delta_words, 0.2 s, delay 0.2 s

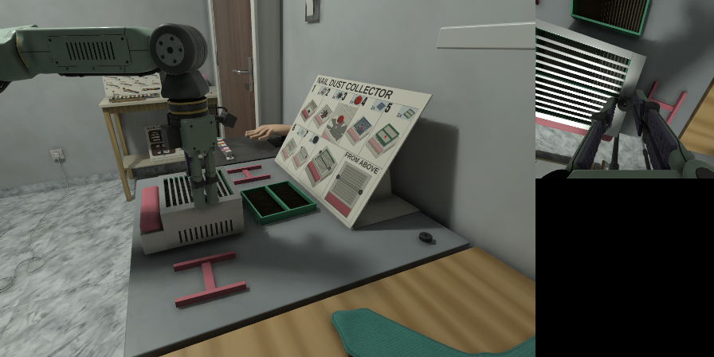R -132 253 478, 0 100 0, 61 0 -79, 29. Base. Camera 362, -1 43 90, 100 3 0

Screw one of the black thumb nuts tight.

R left 1 up 1 near 1 ccw 56 B500500500
